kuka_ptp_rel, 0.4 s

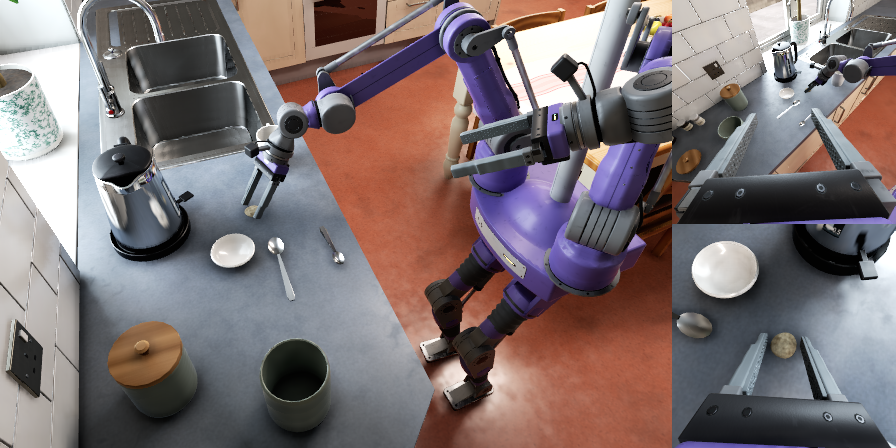R joints 7 25 111 19 51 148, 638 -206 19, 54 17 -82, 30 -95 0, 49. L joints 36 -27 62 65 73 88, 356 185 399, 69 -52 -50, -63 -77 -7, 80. Torso joints 287. Camera 722 641 839, -23 -64 -73, -94 34 -1

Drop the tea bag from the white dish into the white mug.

R: PTP_REL {A1 0.04, A2 0.51, A3 0.72, A4 0.07, A5 0.01, A6 -0.03}
R: GRIP(45.5)
L: PTP_REL {A1 -0.05, A2 0.05, A3 0.02, A4 -0.02, A5 -0.04, A6 0.03}
